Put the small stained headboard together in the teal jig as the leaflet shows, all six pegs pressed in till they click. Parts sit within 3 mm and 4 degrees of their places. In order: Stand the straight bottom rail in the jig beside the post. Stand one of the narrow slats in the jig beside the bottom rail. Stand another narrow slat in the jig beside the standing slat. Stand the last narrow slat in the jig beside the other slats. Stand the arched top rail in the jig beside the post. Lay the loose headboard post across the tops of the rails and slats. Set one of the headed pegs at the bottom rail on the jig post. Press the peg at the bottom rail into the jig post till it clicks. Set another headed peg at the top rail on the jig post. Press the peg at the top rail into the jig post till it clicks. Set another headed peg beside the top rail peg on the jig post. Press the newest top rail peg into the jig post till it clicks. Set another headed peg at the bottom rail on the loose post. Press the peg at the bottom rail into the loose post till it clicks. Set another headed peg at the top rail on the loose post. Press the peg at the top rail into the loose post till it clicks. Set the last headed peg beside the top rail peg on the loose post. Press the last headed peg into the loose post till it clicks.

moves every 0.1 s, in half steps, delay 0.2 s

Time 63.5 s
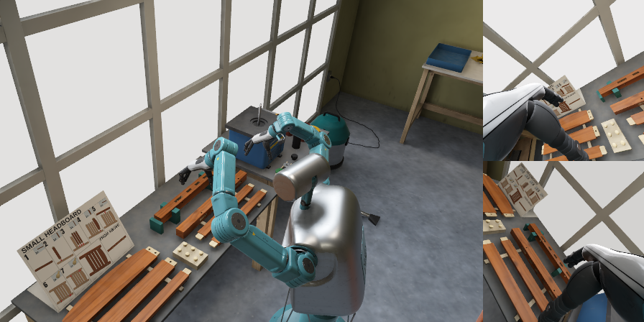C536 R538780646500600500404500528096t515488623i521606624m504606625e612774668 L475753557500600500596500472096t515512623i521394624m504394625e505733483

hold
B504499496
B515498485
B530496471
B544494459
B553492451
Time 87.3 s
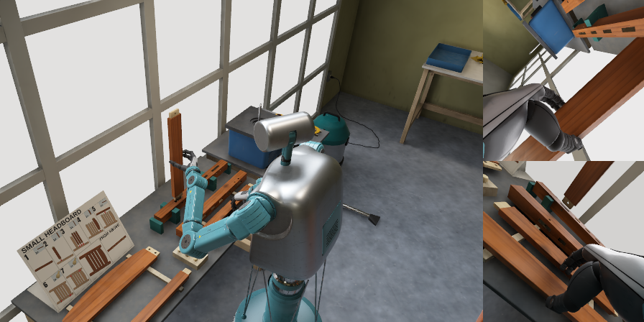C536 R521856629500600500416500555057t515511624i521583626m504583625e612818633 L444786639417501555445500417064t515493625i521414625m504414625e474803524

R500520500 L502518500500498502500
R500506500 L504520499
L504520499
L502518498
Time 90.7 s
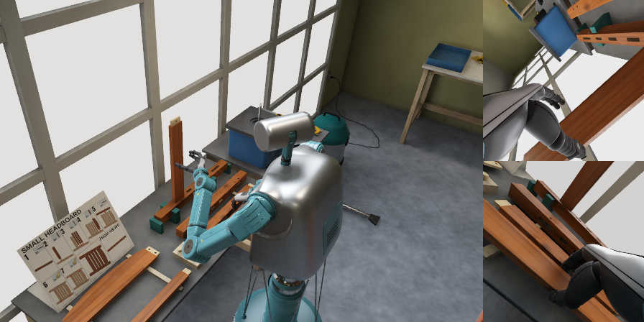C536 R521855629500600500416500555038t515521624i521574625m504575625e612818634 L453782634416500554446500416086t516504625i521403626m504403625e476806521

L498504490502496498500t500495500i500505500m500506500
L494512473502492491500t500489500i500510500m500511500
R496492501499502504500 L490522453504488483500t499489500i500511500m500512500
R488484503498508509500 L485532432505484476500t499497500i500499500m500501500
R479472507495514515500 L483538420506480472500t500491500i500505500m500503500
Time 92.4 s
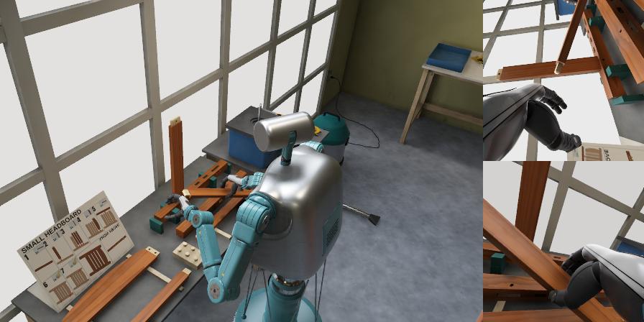C536 R499826636446584500459474587038t515521624i521574625m504575625e601824619 L439812574419557514507533406057t515489624i521417625m504417625e506816481

R478446513494522530500e470500523 L482540410505476468500
R481444514494524530500e466500513 L484538409506476470500
R483442514495524532500e463500518 L486538409506476470500
R481442516495522532500e461498527 L486536409505476468500
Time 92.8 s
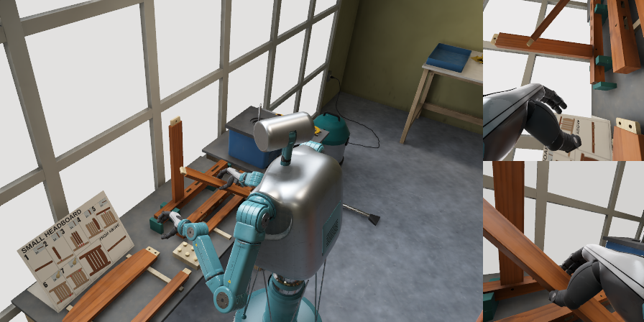C536 R493814639429570507481471594038t515521624i521574625m504575625e594824623 L436821555433574505530533410057t515489624i521417625m504417625e511812470

R480444519495522532500e458496521 L488536408505476468500
R478446519495522532500e453494520 L488536408505478468500
R476446520495522532500e449490528 L490536408505478468500
R472448522495522532500e442484535 L488534408505476468500
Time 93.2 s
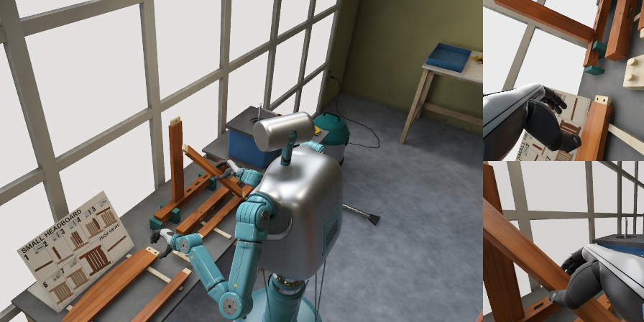C536 R488802643417553518503473596038t515521624i521574625m504575625e585823628 L434829535451587499551528419057t515489624i521417625m504417625e515805460

R466452524495522532500e439482530 L490534406506476470500
R460456525497522531500e439486509 L490534406506476470500
R454460524497522531500e435486494 L490534406505476468500
R446462524497522531500e427478502 L490534408506478470500
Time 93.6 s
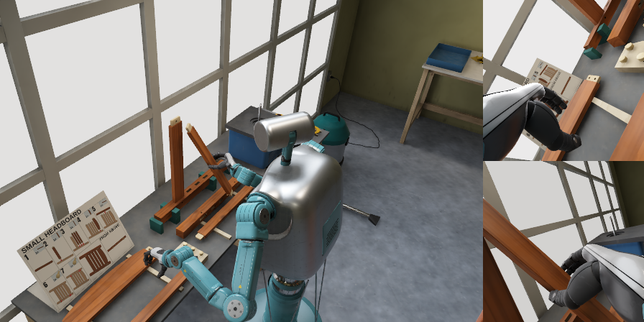C536 R482790648411533530524480595038t515521624i521574625m504575625e573820633 L433837515472596497569518430057t515489624i521417625m504417625e517798453

R435464522497522531500e420470501 L492532414506480472500
R429468520496522529500e417468485 L493526428503482477500
R424472517496520528500e418462479 L495520448502488483500
R433478512497516523500e427458491 L497512468502492489500
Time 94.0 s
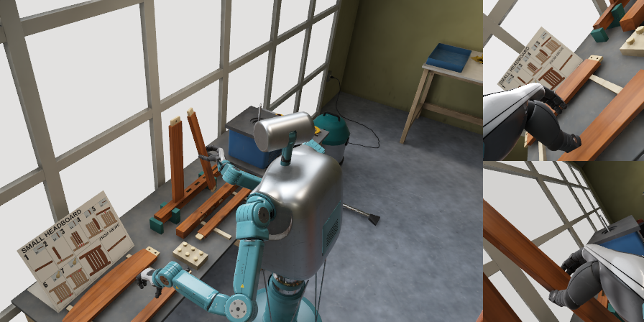C536 R469782654411514544543490590038t515521624i521574625m504575625e557814631 L432844497494600499581504442057t515489624i521417625m504417625e517792449

R453484508499512516500e444460508
R472496504500508510500e466472513
R484508501e484484512
R492518502498500502500e497494507 L500500500
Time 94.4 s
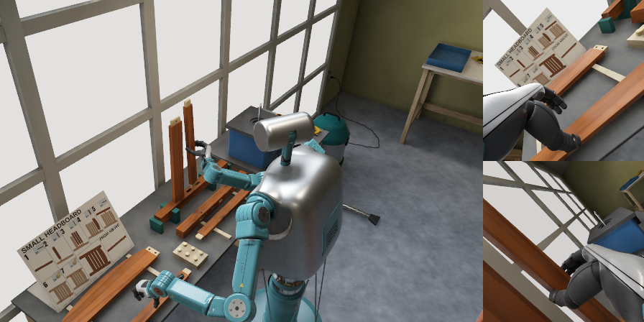C536 R457777656416501554554499584038t515521624i521574625m504575625e544807631 L432846491500600500584499446057t515489624i521417625m504417625e516791448

R498522500e505502503
R500522500
R500516500500500498500
R500508500
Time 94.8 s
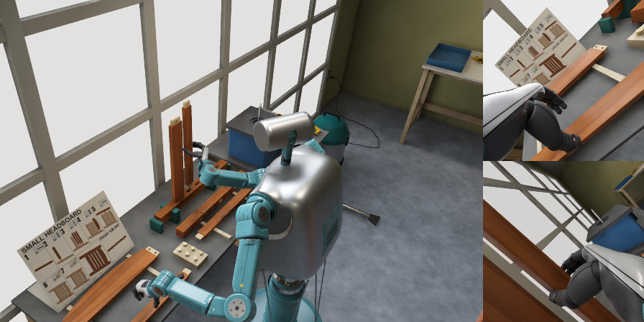C536 R456781657416500554554500584038t515521624i521574625m504575625e545807632 L432846491500600499584500446057t515489624i521417625m504417625e516791448

hold
hold
hold
hold
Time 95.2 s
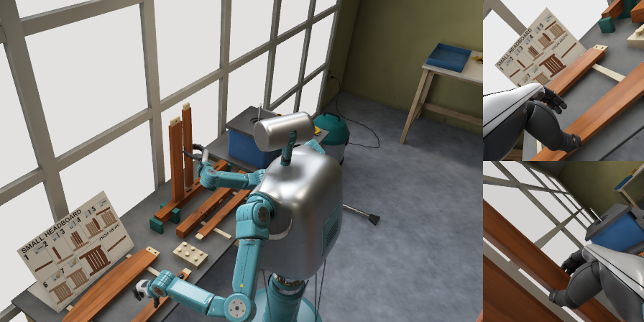C536 R456783657416500554554500584038t515521624i521574625m504575625e545807632 L432846491500600499584500446057t515489624i521417625m504417625e516791448

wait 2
R496500499 L500520500
R494502499t505536487 L502540500500502500500
R494508499 L502554500
R498512500 L500556500
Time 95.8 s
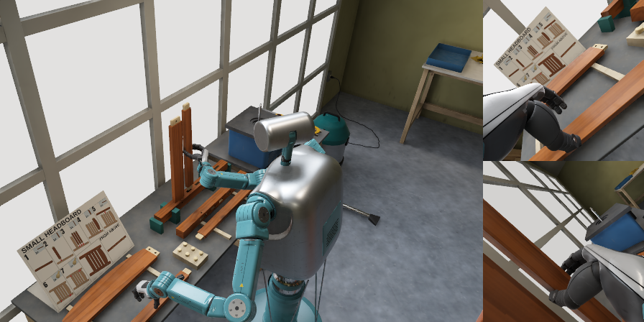C536 R455783657416500554554500584038t515521624i521574625m504575625e545807631 L432850491500600499584499446057t515489624i521417625m504417625e516793449

R500516500 L500550500
R502516500 L500538500
R502518500500500502500 L502522500
R504520499 L500508500500500500500
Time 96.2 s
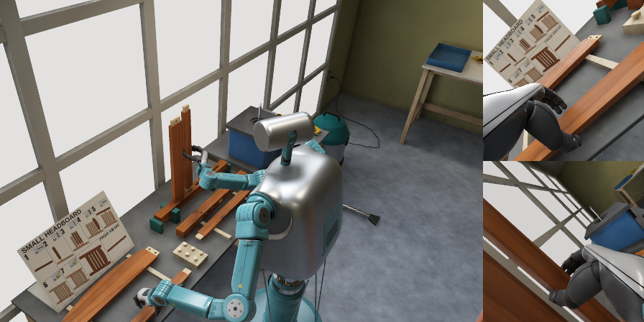C536 R455786657416500554554500584038t515521624i521574625m504575625e545807631 L432860491500600499584499446057t515489624i521417625m504417625e516796451

R504520499
R504520499
R502516500500500502500
R502512502
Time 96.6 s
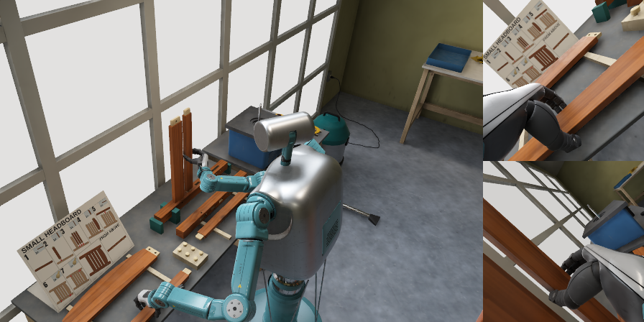C536 R455791656416500554554500584038t515521624i521574625m504575625e547809630 L432861491500600499584499446057t515489624i521417625m504417625e516796452

hold
R500502500
hold
hold
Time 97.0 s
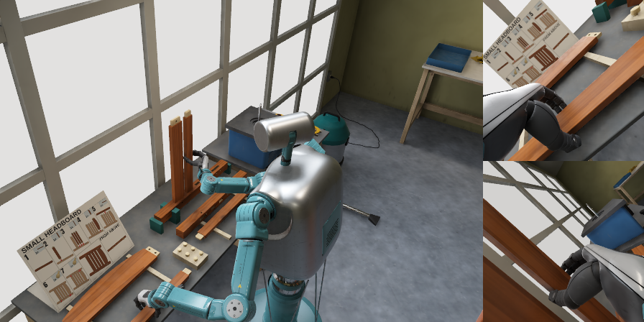C536 R456792656416499554554501584038t515521624i521574625m504575625e547809630 L432861491500600499584499446057t515489624i521417625m504417625e516796452

hold
Rt502519495i499486497m500493498 Lt500495500i500505500m500505500
Rt499500500i500499500m500499500
Rt500499500i500501500m500501500 Lt500495500i500505500m500505500
Rt500499500i500502500m500502500 Lt500496500i500505500m500505500
Rt500499500i500502500m500503500 Lt500496500i500505500m500505500
Rt500498500i500502500m500503500 Lt500496500i500505500m500501500
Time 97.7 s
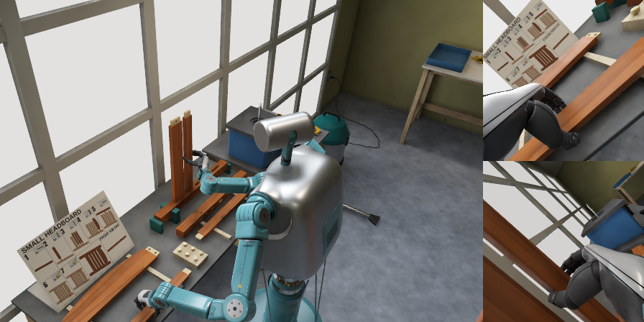C536 R456792656416499554554501584043t515518624i521575626m504576625e547809630 L432861491500600499584499446047t515484624i521422625m504423625e516796452

Rt500493500i500506500m500506500 Lt499500500i500501500m500501500
Rt500495500i500505500m500504500 Lt501486498i500508499m500505499
Rt500497500i500502500m500501500 Lt502472493i499517496m500510497
Lt503463488i499524493m500513496
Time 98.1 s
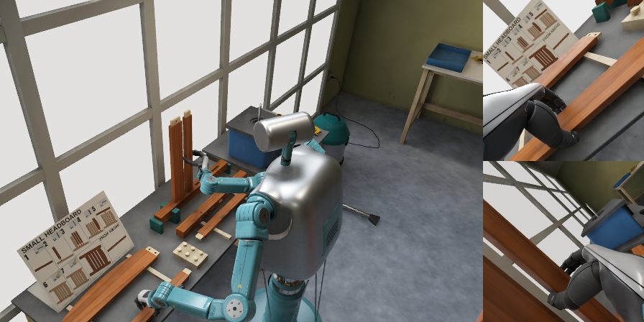C536 R456792656416499554554501584051t515514624i521580626m504581625e547809630 L432861491500600499584499446043t515483625i521425626m504425626e516796452

R502496500 L500496500
R504488499t500501500 L500488500t504463487i499525492m500515495
R507478496 L500478500
R511466494e498496509 L498470500
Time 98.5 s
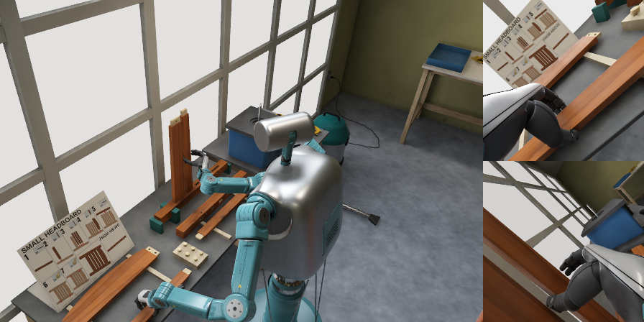C536 R456792656416499554554501584053t515512624i521581626m504581625e547809630 L432861491501600499584499446039t515480624i521426625m504426625e516796451

R516460488e500496510 L498470500
R523460485 L500478500
R527468484 L500488500
R529480481
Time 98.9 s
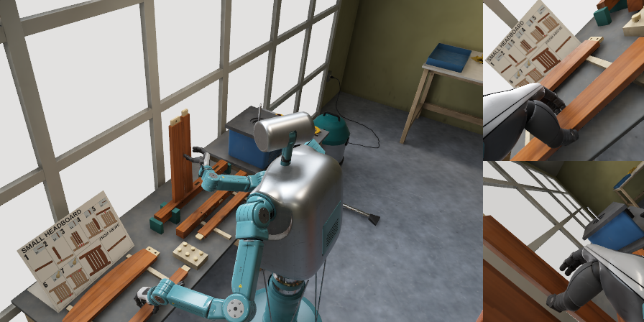C536 R459785655416499554554501584052t515513624i521581626m504581625e547809632 L432856491500600499584499446039t516480624i520426625m503426625e516794450

R521490485
L500498500
R502500500
hold
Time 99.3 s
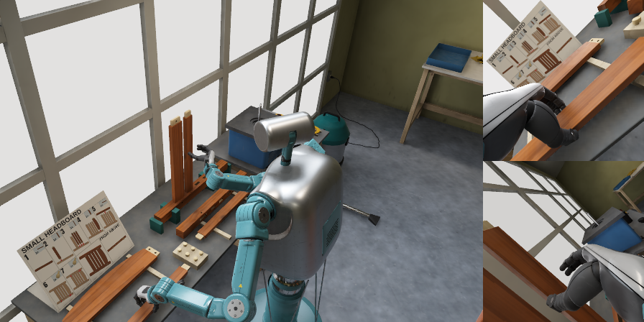C536 R464781651416499554554501584052t515513624i521581626m504581625e549810631 L432855491500600499584499446039t516480624i520426625m503426625e516794450

Lt502463487m501514496
hold
hold
hold
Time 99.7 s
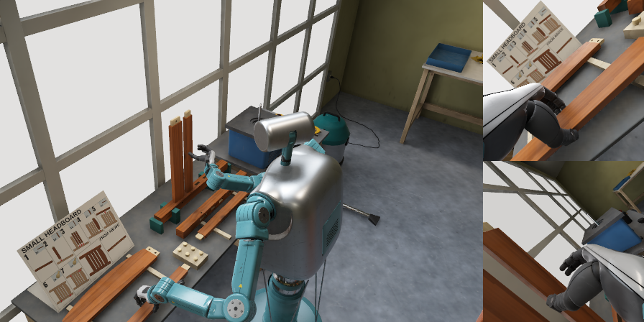C536 R464781651416499554554501584052t515513624i521581626m504581625e549810631 L432855491500600499584499446039t515480624i520426625m504426625e516794450

hold
R506508499501494494500 L499482513501504504500
R512516497501490487500 L496462529500510508500
R520526498504486479500 L494440548497514513500
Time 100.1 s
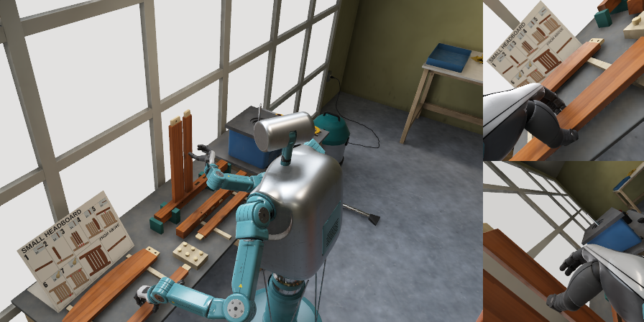C536 R464781651416499554554500584052t515513624i521581626m504581625e550810632 L432854491500600499584499445039t515480624i520426625m504426625e516794450

R524532497507482474500 L494430565494518518500
R528536496508478470500 L495428581494522522500
R528536496506476470500e554508541 L501434590495524524500
R528538496505476468500 L507442597493524524500e472518520
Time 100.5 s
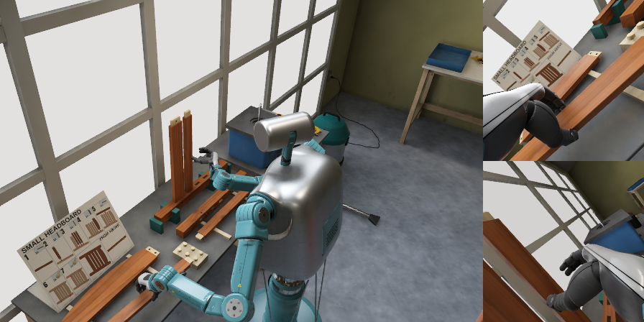C536 R468787650411511544543490590052t515513624i521581626m504581625e559814637 L430842503489599497577506436039t515480624i520427625m504426625e513793450

R526540496507478468500 L509448600493522524500
R526538496507478468500 L510452604493522524500
R525538494508478470500 L513456606493522524500
R525538494506476470500 L517460605493522524500
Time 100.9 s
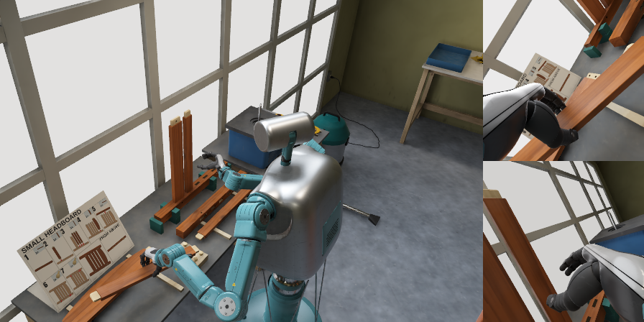C536 R473796649410530530524477594052t515513624i521581626m504581625e570814645 L431830523472596495563515424039t515480624i520427625m504426625e506797455

R526538496505476468500 L519464606493522524500
R526538496505478468500e537484539 L519464606493522526500
R525538494507478468500e533480538 L521466606493522526500
R523538495507478468500e530480534 L527466605493522526500
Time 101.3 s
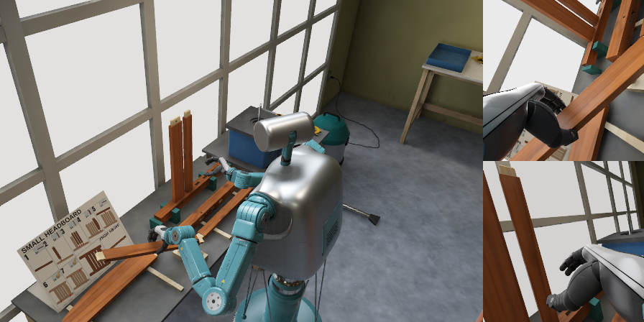C536 R479805647415549517502470595052t515513624i521581626m504581625e579812652 L433822545454589495547520414039t515480624i520427625m504426625e496803466

R523538495505476468500e530480532 L531466604494524528500
R523538495505476468500e525480531 L536464601494524528500
R523538495507478468500e523478530 L540462600494522528500
R523540495507478468500e518478527 L546460597494520528500
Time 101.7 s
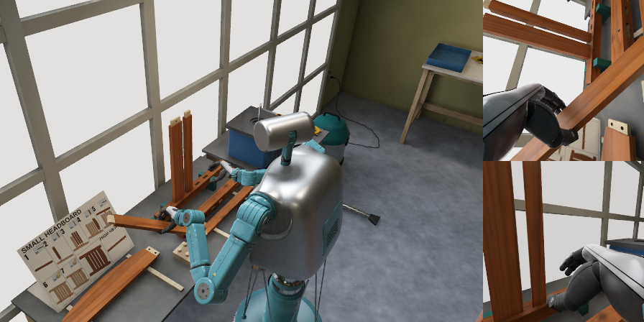C536 R484814646426567507479467592052t515513624i521581626m504581625e585808659 L438815567437578500528523407039t515480624i520427625m504426625e490810483

R525540493506478470500e516478525 L549460594494522528500
R523540493505476468500 L551462591494522528500
R521538493505476468500 L552462589496520528500
R523538493507478468500 L554462589496520528500
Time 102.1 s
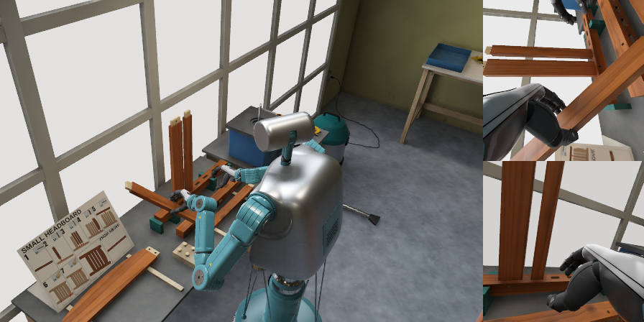C536 R490823644443582500457470585052t515513624i521581626m504581625e588804664 L447806588423563507509522403039t515480624i520427625m504426625e487814501

R523540493507478468500 L554462591496520528500
R521540493505478468500 L552464591496520528500
R521542493505478468500 L552464591496520528500
R523540493505476468500 L551464591498520529500
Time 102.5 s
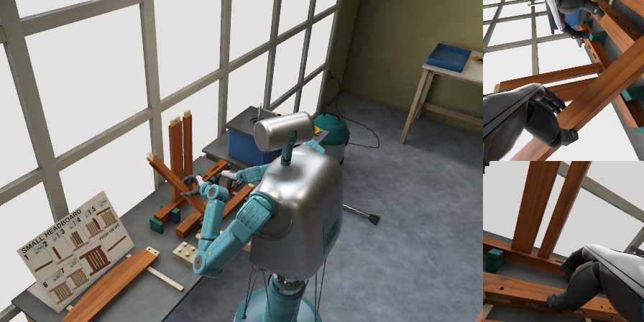C536 R495832642464593497438478575052t515513624i521581626m504581625e588800667 L458797607413547516491518402039t515480624i520427625m504426625e487814518

R523540491506476470500 L549466594498520527500
R521538491506478470500 L546470597498520527500
R519536492506480472500 L540472598499520525500
R513528495504486479500e485492505 L534474599499520525500
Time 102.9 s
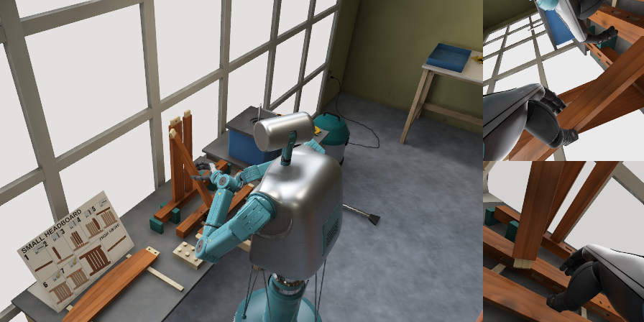C536 R501841641486599497422491562052t515513624i521581626m504581625e587799669 L468790628408529528475512404039t515480624i520427625m504426625e487811534

R509518496503490487500 L526474603499520525500e479452564
R504508499 L514476603501522522500e456428561
R502502500500498498500 L496478603502522520500e442410555
R500500500 L471478592501520516500e440402544
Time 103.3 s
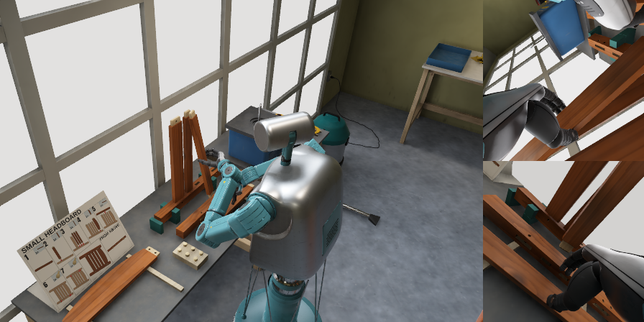C536 R504846640500600500416500554052t515513624i521581626m504581625e585798670 L475783650409512540460505408039t515480624i520427625m504426625e484801548

L453482576500518510500t501463487e448404532
L454486551501512506500e461424519
L465492528500508502500e475448509
L481506514500506500500e486474503
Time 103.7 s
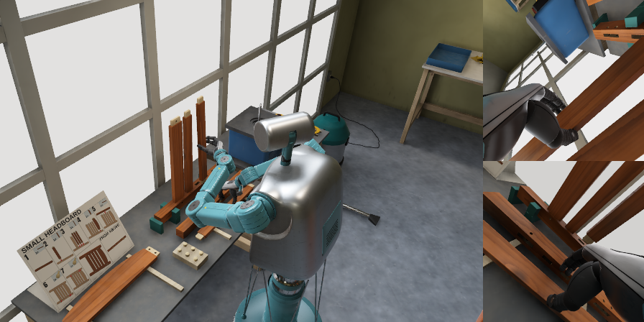C536 R504846640500600500416500554052t515513624i521581626m504581625e585797670 L469779668414501552448500414039t515480624i520427625m504426625e474782555

L487514507e494488499
L495522503e498498500
L498522500e498500500
L500520500e498498500
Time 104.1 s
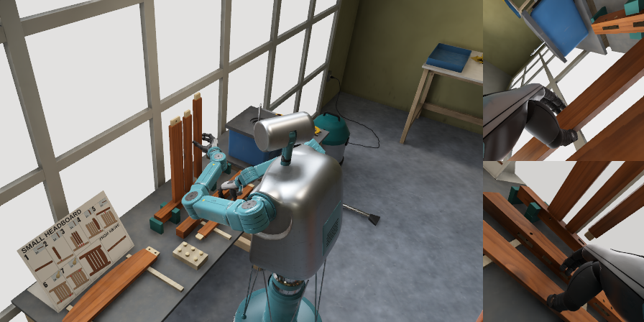C536 R504846640500600500416500554052t515513624i521581626m504581625e585797670 L465780671416501554446500416039t514480624i520427625m504426625e472779556

L500512498e498494500
L500504498
hold
hold
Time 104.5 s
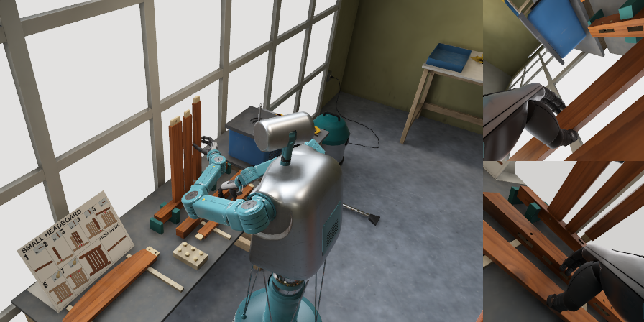C536 R504846640500600500416500554052t515513624i521581626m504581625e585797670 L465784671416501554446500416039t514480624i520427625m504426625e472778556

Lt504463487
hold
hold
hold
hold
